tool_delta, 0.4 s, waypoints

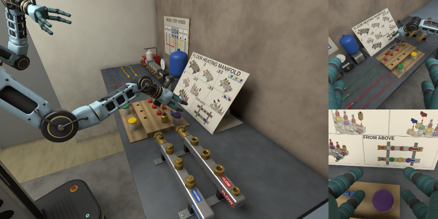R 54 402 680, 69 63 37, 47 0 -88, 54, tips 19 -35 131, 19 35 131, -19 35 131, -19 -35 131. L -501 65 891, 89 44 -15, -28 24 -93, 112, tips 19 66 131, 19 -66 131, -19 -66 131, -19 66 131. Base. Camera 514, -2 54 84, 100 4 0

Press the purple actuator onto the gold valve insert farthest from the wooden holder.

R497498504501500500501t500500500i500500500m500501501r500500500 L500500500500500500500 B500500500
